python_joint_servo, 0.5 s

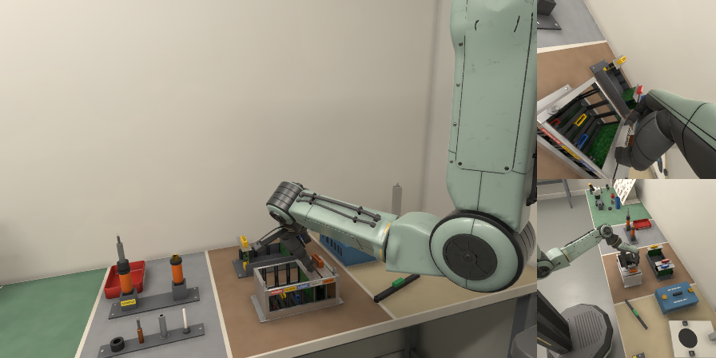R joints -20 -8 102 -39 -70 26, 493 15 908, -4 -43 -90, 99 -13 2, 26, tips 16 25 148, 19 86 149, 8 54 75, -14 51 67. Torso joints 833. Base. Camera -194 389 1340, 89 -37 -26, -39 -92 -5
arm.servo_j([-0.356, -0.147, 1.772, -0.681, -1.219, 0.447])
arm.gripper.move(0.026)
arm.move_thumb(0.016, 0.025, 0.148)
arm.move_index(0.019, 0.086, 0.149)
arm.move_middle(0.008, 0.054, 0.075)
arm.move_ring(-0.014, 0.051, 0.067)
torso.move(0.833)
base.move(0.000, 0.000, 0.000)

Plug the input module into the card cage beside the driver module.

arm.servo_j([-0.347, -0.162, 1.796, -0.668, -1.216, 0.421])
arm.gripper.move(0.028)
arm.move_thumb(0.016, 0.024, 0.148)
arm.move_index(0.019, 0.088, 0.150)
arm.move_middle(0.008, 0.053, 0.076)
arm.move_ring(-0.014, 0.051, 0.068)
